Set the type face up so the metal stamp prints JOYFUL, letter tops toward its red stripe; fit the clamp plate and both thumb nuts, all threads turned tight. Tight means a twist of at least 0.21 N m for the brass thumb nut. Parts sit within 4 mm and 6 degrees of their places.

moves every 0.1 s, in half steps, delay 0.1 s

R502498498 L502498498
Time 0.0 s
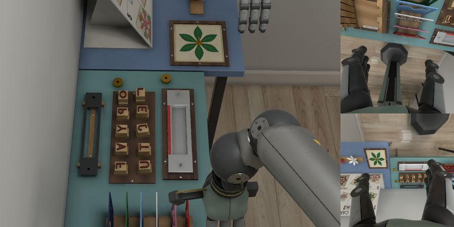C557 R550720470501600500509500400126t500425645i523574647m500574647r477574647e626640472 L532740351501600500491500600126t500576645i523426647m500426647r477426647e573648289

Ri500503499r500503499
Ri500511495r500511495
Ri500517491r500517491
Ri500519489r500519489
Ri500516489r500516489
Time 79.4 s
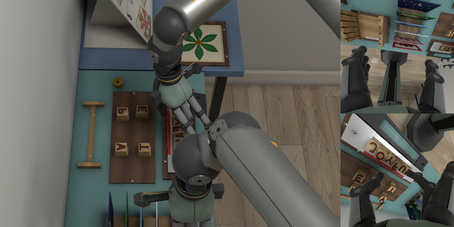C557 R514785432518597485575477437049t500461645i523603629m500528647r477599632e561684477 L517740350501600500491500600126t500576645i523426647m500426647r477426647e559648288

R501508496497422493500t500504499i500499500m500491498r500503497
R499508496499422494500t500513497i500497503m500478493r500500499
R503508496501440494500t500502500i500500499m500501500r500503497
R503502496500474498500t500502501i500503497
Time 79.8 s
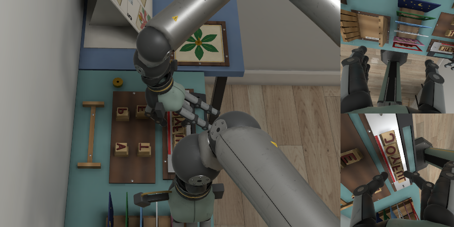C557 R514787432528596497595472490029t500471644i523600632m500518645r477598633e551680466 L517740350501600500491500600126t500576645i523426647m500426647r477426647e559648288

Rt500499501i500503497r500504497
R502498500500500500500r500504496
hold
Rr500503497
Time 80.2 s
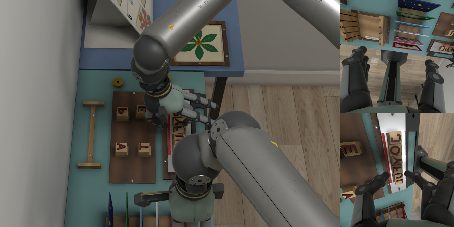C557 R514787432529596500596471502034t500473645i523602629m500525646r477599632e549680463 L518740350501600500491500600126t500576645i523426647m500426647r477426647e559648288

R504504499
R510516500
R512526500500498500500
R512526500
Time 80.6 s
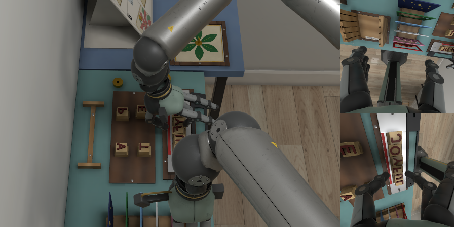C557 R515789432530596500595470502035t500473645i523602629m500525646r477602629e549681463 L517740350501600500491500600126t500576645i523426647m500426647r477426647e559648288

R508520500
R506512499e499520506
R504504499
hold
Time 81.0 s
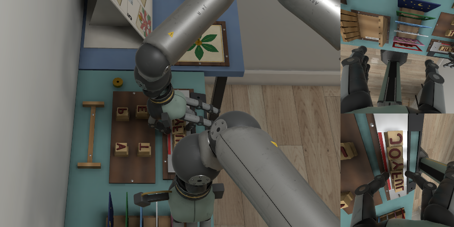C557 R516794432530595501595470503035t500473645i523602629m500525646r477602629e549684464 L517740350501600500491500600126t500576645i523426647m500426647r477426647e559648288

hold
Rm500496500
Rm500495500
hold
Rm500498500
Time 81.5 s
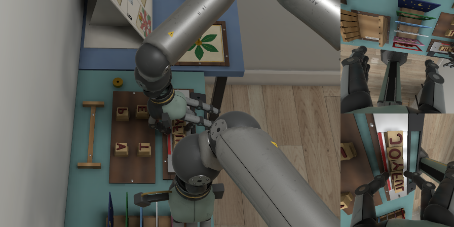C557 R516794432530596501595470502032t500473645i523602629m500522646r477602629e549685465 L517740350501600500491500600126t500576645i523426647m500426647r477426647e559648288

Rt500506499i500498502m500493498r500498502
Ri500497503r500497503
Ri500496504r500496504
Ri500496503r500496503
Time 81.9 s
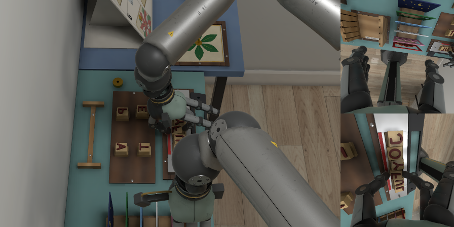C557 R516794432530596501596470502026t500474645i523601631m500517645r477601631e549685465 L517740350501600500491500600126t500576645i523426647m500426647r477426647e559648288

Ri500499501r500499501
hold
R504498499501500504500i500499501r500499501
R507494497500500512500i500499500r500499500
R509488498498500520500t500506498m500494498
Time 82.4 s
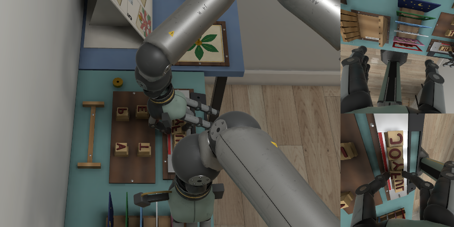C557 R516794432528596501596472502025t500475645i523599633m500517645r477599633e550684465 L517740350501600500491500600126t500576645i523426647m500426647r477426647e559648288

R511486498499502526500t500507499i500499500m500492498r500500499
R509488498499502528500t500507498i500497502m500491497r500497502e546516548
R509492498499500524500t500507498m500489496e539522540
R506496499501500516500t500508498m500487496e524518525
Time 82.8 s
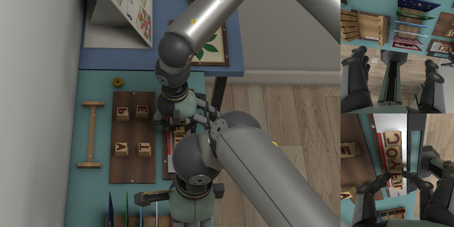C557 R518792432511599500599489502023t500477644i523596634m500517646r477597633e559685475 L518740350501600500491500600126t500576645i523426647m500426647r477426647e559648288

Rt500509498i500497503m500486495r500497502
Rt500510497i500496503m500485494r500497503
Rt500511497i500495503m500483494r500496503
Rt500512496m500482493r500495503
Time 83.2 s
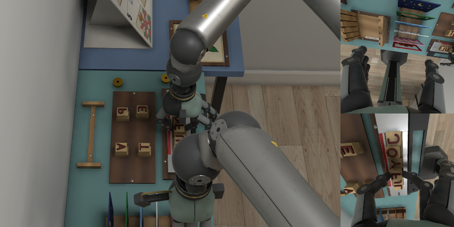C557 R518792432504600500600496502022t500477645i523593637m500517646r477593636e562687478 L517740350501600500491500600126t500576645i523426647m500426647r477426647e558647288

Rt500513496i500496502m500481492
Rt500514495i500496503m500480491r500495503
R504498499i500496503m500478491r500495503
Rt500515495i500494503m500477490r500494503
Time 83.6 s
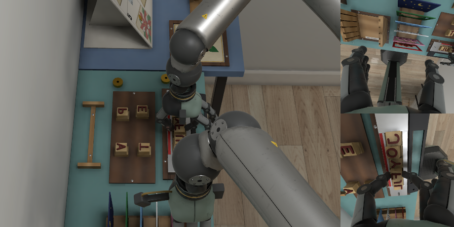C557 R518792432504600500600496502022t500477645i523588640m500517646r477588640e562687478 L517740350501600500491500600126t500576645i523426647m500426647r477426647e558647288

Ri500495503r500494503
Ri500495502m500478490r500495503
Ri500496502m500479491r500496502
Rt500514495i500496502
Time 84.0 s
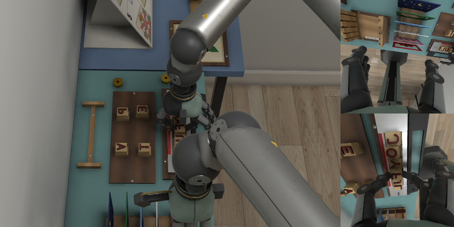C557 R518792432504600500600496502021t500477645i523582643m500516646r477581643e562688479 L517740350501600500491500600126t500576645i523426647m500426647r477426647e559647288

R502500498r500498501
R502502498
R502506498
R502508498m500480491
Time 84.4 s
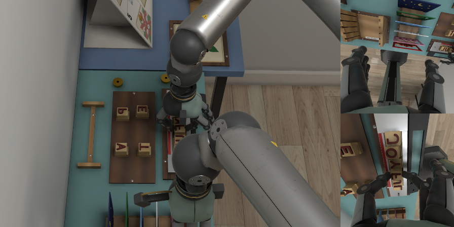C557 R518793432504600500600496502022t500477645i523578645m500516646r477578645e562688479 L517740350501600500491500600126t500576645i523426647m500426647r477426647e559647288

R502508498
R504510499
R504510499
hold
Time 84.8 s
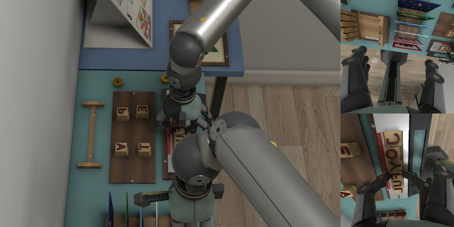C557 R518795432504600500600496502021t500478644i523578645m500516646r477578645e562689478 L517740350501600500491500600126t500576645i523426647m500426647r477426647e559647288

Rt500513496m500479491
hold
hold
R502498498500500500500
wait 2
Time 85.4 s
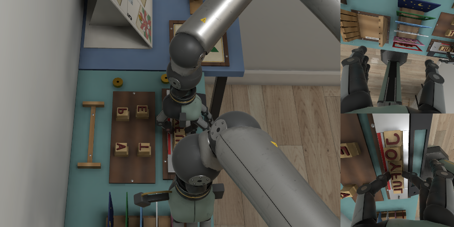C557 R518795432504600500600496502021t500478644i523578645m500517646r477578645e562689478 L517740350501600500491500600126t500576645i523426647m500426647r477426647e558647288

hold
R502498498
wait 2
Rm500478490
Rt500512496m500481492
Rt500505498m500492497
Rt500499500m500500501
Rm500501500
Rt500499500
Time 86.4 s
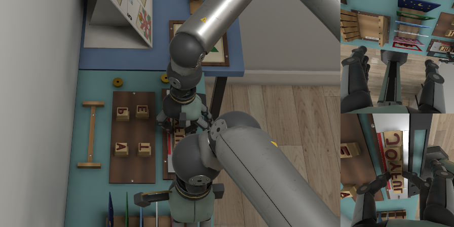C557 R518795432504600500600496502023t500477644i523578645m500518646r477578645e562689478 L517740350501600500491500600126t500576645i523426647m500426647r477426647e559647288

Rt500499500m500500499
Rt500498500m500501499
Rt500496500m500503500
Rm500503500
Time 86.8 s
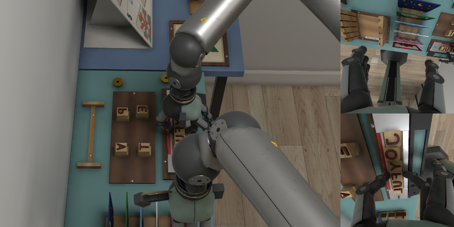C557 R518795432504600500600496502026t500475645i523578645m500519646r477578645e562689478 L517740350501600500491500600126t500576645i523426647m500426647r477426647e559647288

Rt500498500i500507496m500504500r500507497
R502496498i500514492m500504500r500514492
R502482500t500501500i500514492r500515491
R501466506500500498500i500513491r500513491
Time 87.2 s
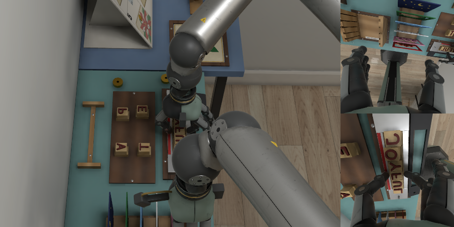C557 R518795432504600500600496502033t500472645i523584642m500523646r477584642e562689478 L517740350501600500491500600126t500576645i523426647m500426647r477426647e559647288

R495466527501500484500i500511492r500512491
R484474550501500465500i500509493r500509493
R482488551501500464500
R484500540501500474500i500503497
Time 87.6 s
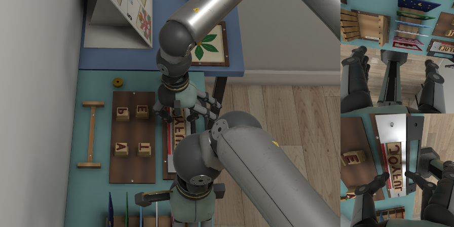C557 R517789439517599500599483502034t500473645i523599632m500525646r477600632e560686476 L518740350501600500491500600126t500576645i523426647m500426647r477426647e559647288

R493502523501500486500i500502498r500501499
hold
hold
hold
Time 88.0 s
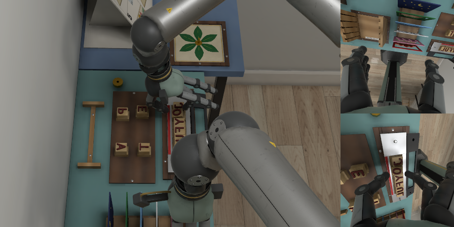C557 R515789444529596500596471502034t500473645i523602629m500525646r477602630e554686471 L517740350501600500491500600126t500576645i523426647m500426647r477426647e559647288

hold
hold
R500500498
R500498498
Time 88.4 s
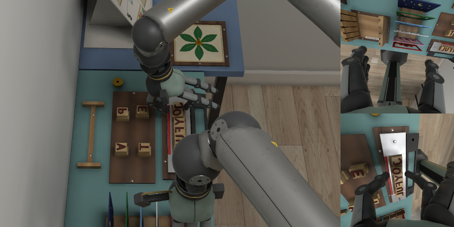C557 R515789444529596500596471502034t500473645i523602629m500525646r477602629e554686471 L517740350501600500491500600126t500576645i523426647m500426647r477426647e559647288

R500498498
hold
hold
R505504497
R507510497
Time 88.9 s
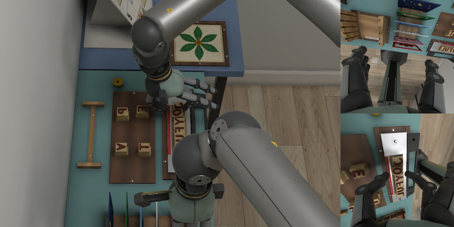C557 R514789444529596500596471502034t500473645i523602629m500525646r477602629e554686471 L517740350501600500491500600126t500576645i523426647m500426647r477426647e559647288

R509516498
R511520498
R509518498
R504510499
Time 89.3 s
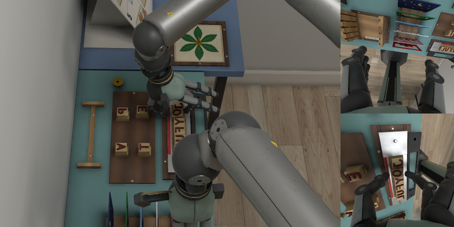C557 R516793444529596500596471502034t500473645i523602629m500525646r477602629e554688471 L517740350501600500491500600126t500576645i523426647m500426647r477426647e559647288

R502502498
Rm500501501
Rt500501501m500500501
R504500499500500498500t500504500m500496500
Rm500495500
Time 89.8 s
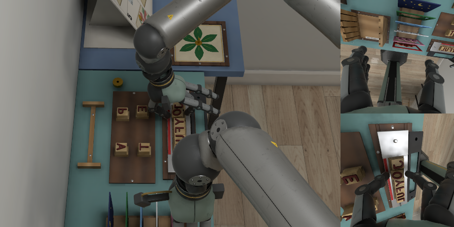C557 R516795444529596500596471502034t500474645i523602629m500526647r477602629e554689471 L517740350501600500491500600126t500576645i523426647m500426647r477426647e559647288

R504500499t500499500m500495500
Rt500501500m500499500
Rt500506498i500499501m500492497r500498501
Ri500498502r500497503
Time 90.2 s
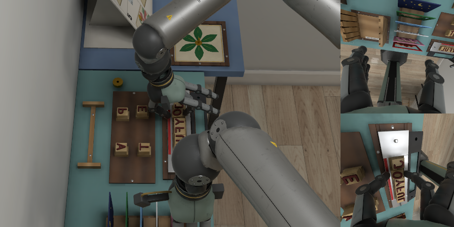C557 R516795444529596500596471502030t500474645i523602629m500521647r477602629e554689471 L517740350501600500491500600126t500576645i523426647m500426647r477426647e559647288

Rm500494498r500496503
Rt500506499i500497503r500496503
Ri500497503
Ri500496503r500499501
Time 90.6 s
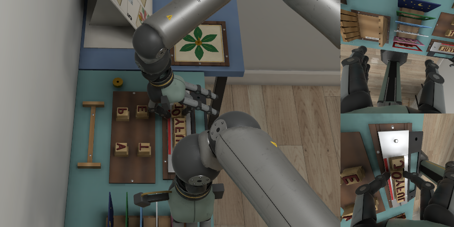C557 R516795444529596500596471502027t500475645i523600631m500519645r477598633e554689471 L517740350501600500491500600126t500576645i523426647m500426647r477426647e559647288

hold
hold
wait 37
R506500499502500500500
R506496499503500507500
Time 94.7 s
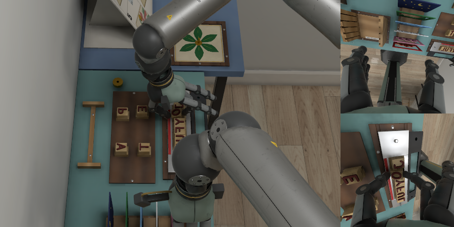C557 R516794444529596500596471502026t500475645i523596634m500519645r477597634e554689471 L517740350501600500491500600126t500576645i523426647m500426647r477426647e559647288

R508490500501500515500
R512488500500500522500m500495499e542492537
R513488498501500529500t500506498i500500501m500493498r500499501
R509490496499500526500t500506498i500499501m500491497r500498501
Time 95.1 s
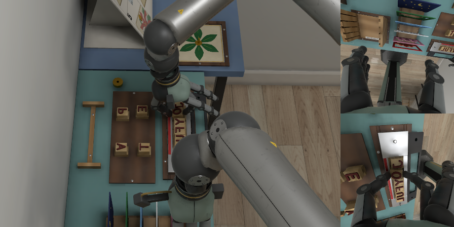C557 R517793444519598501598481501024t500477645i523596634m500519645r477597634e560688477 L517740350501600500491500600126t500576645i523426647m500426647r477426647e559647288

R507492495498502522500t500507498i500497502m500489497r500497502
Rt500507498i500498501m500488496r500497502
R500498498501500504500t500508498i500497502m500487496r500498502
R500498498t500510497m500486495r500497502
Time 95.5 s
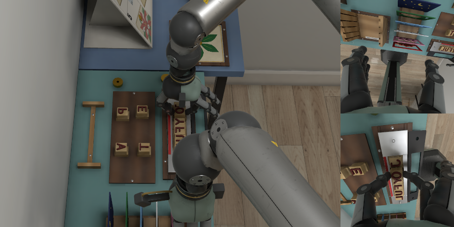C557 R518792444504600501600496501023t500478644i523594636m500518646r477594636e569689483 L518740350501600500491500600126t500576645i523426647m500426647r477426647e558647288

Ri500497502m500485494r500497502
Rt500511497i500497502m500483494r500497502
Rt500512496i500496502m500482493r500497502
R504498501t500513496i500496503m500481492r500496502
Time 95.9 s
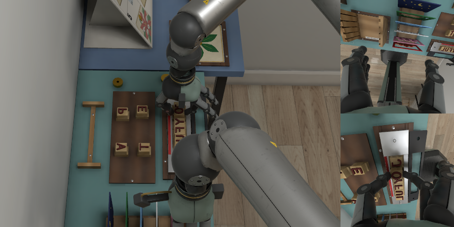C557 R518792444503600501600497501022t500478644i523591638m500518646r477591638e569689483 L517740350501600500491500600126t500576645i523426647m500426647r477426647e558647288

R506498501t500514495i500496502m500479491r500496502
Ri500496502m500478491r500496502
Rt500515495i500496502m500477490r500496502
Rt500516494i500496502m500476489r500496502
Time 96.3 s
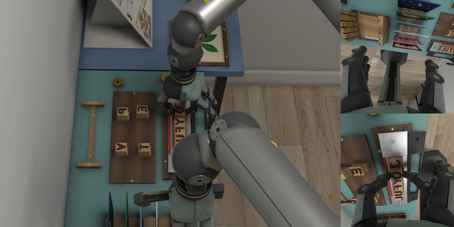C557 R518792444503600501600497501022t500478644i523586641m500518646r477586641e569689484 L517740350501600500491500600126t500576645i523426647m500426647r477426647e558647288

Rt500517494i500496503m500475488r500496503
Ri500495503r500496502
R501500496t500516494i500496502m500475489r500496502
R501502496m500476489r500496502
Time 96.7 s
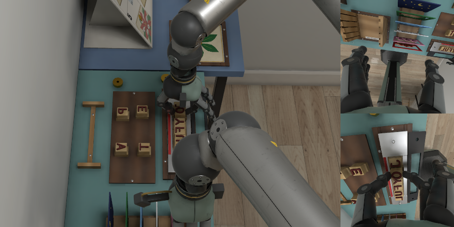C557 R518792444503600501600497501021t500479644i523581644m500517645r477581644e569689484 L517740350501600500491500600126t500576645i523426647m500426647r477426647e558647288

R502506498i500498501
R502508498
R502508498
R504510499
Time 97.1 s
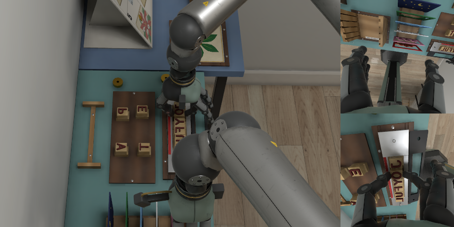C557 R518794444503600501600497501021t500479644i523579645m500517645r477578645e569690483 L517740350501600500491500600126t500576645i523426647m500426647r477426647e558647288

R504508499
R504504499t500515495i500499500
hold
hold
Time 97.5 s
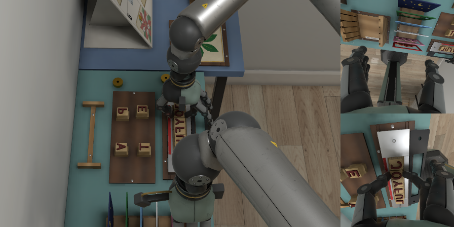C557 R518795444503600501600497501021t500479644i523578645m500517645r477578645e568690483 L517740350501600500491500600126t500576645i523426647m500426647r477426647e558647288

Rt500513496m500480492
Rt500505498m500491497
Rt500499500m500500501
Rm500501500
Rt500499500
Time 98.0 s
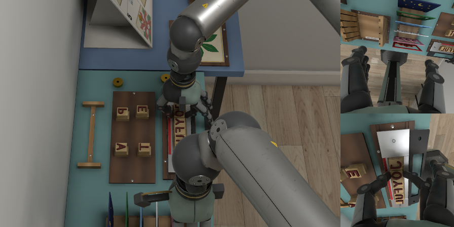C557 R518795444503600501600497501023t500478644i523577645m500519646r477578645e568691483 L517740350501600500491500600126t500576645i523426647m500426647r477426647e558647288

Rt500499500m500500499
Rt500498500m500501499
Rt500496500m500503500
Rm500503500
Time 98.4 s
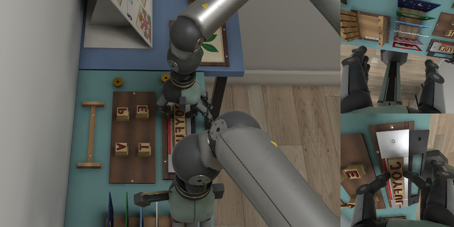C557 R518796444503600501600497501027t500476644i523577645m500520646r477578645e568691483 L517740350501600500491500600126t500576645i523426647m500426647r477426647e558647288

Rt500498500i500508496m500503500r500508496
R500496498i500517491m500503500r500514492
R500480498i500517491r500514492
R502460498i500513491m500502501r500513491
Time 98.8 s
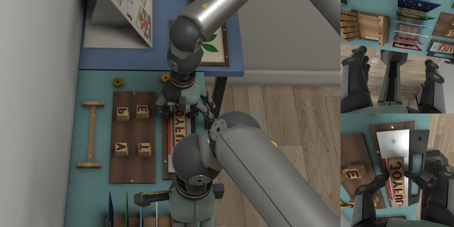C557 R518795444503600501600497501033t500473645i523589640m500524646r477587640e568691483 L517740350501600500491500600126t500576645i523426647m500426647r477426647e558647288

R504452499i500510492r500512491
R504452499r500509493
R502468498i500505496r500506495
hold
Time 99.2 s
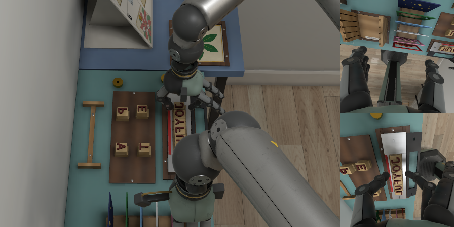C557 R518785444503600501600497501035t500473645i523601631m500525647r477601631e571688484 L517740350501600500491500600126t500576645i523426647m500426647r477426647e558647288

Ri500501499
hold
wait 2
Rt500498501m500501500
Rt500489504i500494505m500511503r500494505
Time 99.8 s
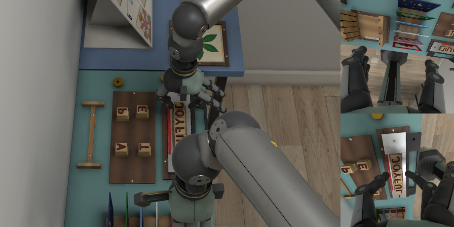C557 R518785444503600501600497501035t500473645i523602629m500525647r477602629e571688484 L517740350501600500491500600126t500576645i523426647m500426647r477426647e558647288

Rt500472505i500485511m500528504r500484511
Rt500460501i500476515m500536501r500476515
Rt500463498i500478513m500533498r500478513
Rt500475496i500485507m500523496
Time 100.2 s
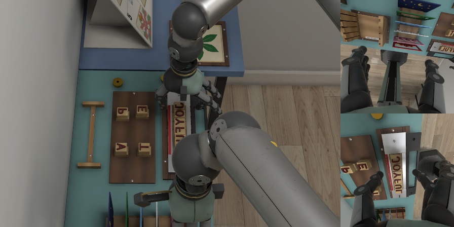C557 R518785444503600501600497501081t500451650i523589639m500550651r477588639e571688484 L517740350501600500491500600126t500576645i523426647m500426647r477426647e558647288

Rt500486496m500514497r500493503
hold
hold
R521496488499500506500t500500499i500497500m500498500r500497500
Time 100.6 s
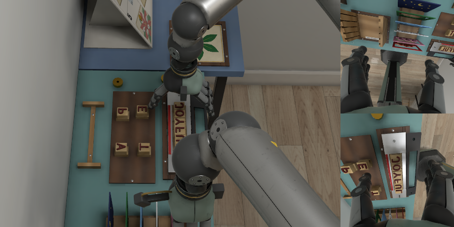C557 R518785444503600501600497501126t500427646i523574646m500574647r477574647e571688484 L517740350501600500491500600126t500576645i523426647m500426647r477426647e558647288

R541496479500500512500t500504499i500494500m500493500r500494500
R549496477499500516500t500508500i500491500m500491500r500491500
R552498475499498518500t500510500i500490500m500490500r500490500
R550500473498498520500t500510500i500490500m500490500r500490500
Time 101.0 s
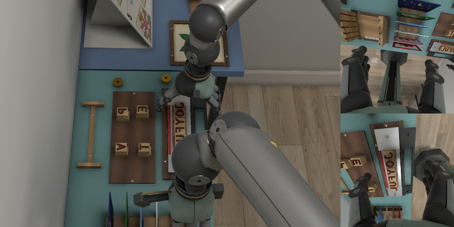C557 R525785441496600501600504501119t500430645i523567647m500567647r477567647e578691489 L517740350501600500491500600126t500576645i523426647m500426647r477426647e558647288

R548502473498500520500t500508500i500490500m500490500r500490500
R546506474499500516500t500506500i500489500m500490500r500489500
R543514478500500512500t500506499i500489500m500490499r500489500
R532526484t500506499i500488500m500490499r500489500
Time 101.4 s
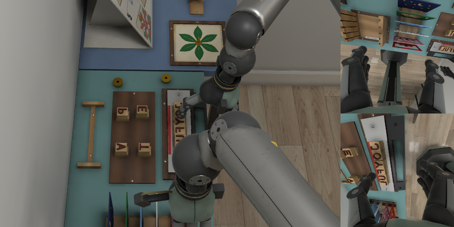C557 R535786435482598500598518501097t500440646i523554647m500555647r477555647e587696493 L517740350501600500491500600126t500576645i523426647m500426647r477426647e558647288

R518534489t500507499i500489500m500490500r500489500
R507524495t500508500i500488500m500489500r500488500
Rt500509500i500488500m500489500r500488500
Rt500510500i500488500m500488500r500488500
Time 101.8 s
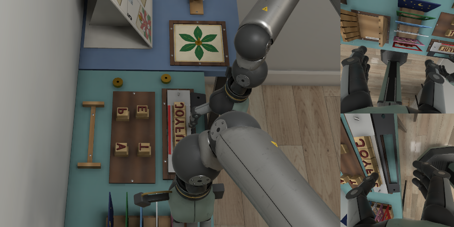C557 R539792433479598500598521501078t500448645i523541647m500543647r477541647e588698493 L517740350501600500491500600126t500576645i523426647m500426647r477426647e558647288

Rt500510500i500488500m500488500r500489500
Rt500510500i500488500m500488500r500488500
Rt500510500i500488500m500488500r500488500
R501498496t500511500i500495500m500488500r500493500
